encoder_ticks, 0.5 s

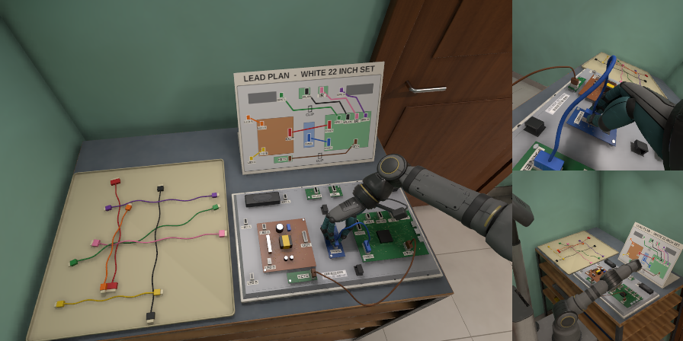R joints 19 58 43 69 13 75 -71, 482 183 901, -43 12 -90, 7 99 10, 3, tips 13 32 104, 18 47 106, 5 47 105. Torso joints 503. Base. Camera 208 414 1601, 58 -7 -81, -12 -99 0
2260,2703,2542,2829,2197,2896,1240,3,13,32,104,18,47,106,5,47,105,503,0,0,2048

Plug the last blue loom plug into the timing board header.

2258,2704,2541,2828,2195,2895,1242,0,17,61,88,16,23,93,4,36,99,502,0,0,2048
